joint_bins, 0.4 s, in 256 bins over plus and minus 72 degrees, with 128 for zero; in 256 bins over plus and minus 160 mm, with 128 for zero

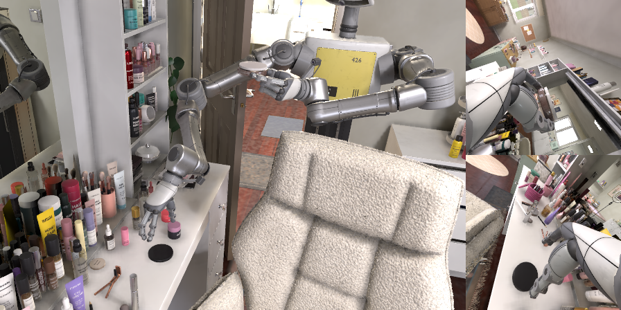R joints 33 63 -56 82 32 -49 73, 664 -538 119, 2 -1 -100, 88 -47 2, 103, tips 9 -10 133, 25 107 137, 7 112 135, -11 44 72. L joints 92 21 -91 97 -29 -57 -132, 561 -291 624, 10 -94 34, -100 -8 6, 49, tips 12 -8 134, 18 -98 136, 7 -49 67, -12 -47 60. Torso joints 826. Camera 1656 -189 921, -88 -12 -45, -16 98 6

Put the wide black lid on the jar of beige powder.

128 125 125 123 126 132 130 253 128 128 128 128 128 128 128 128 128 128 128 128 128 128 128 128 128 128 128 84 129 128 128 128 128 128 128 128 128 128 128 128 128
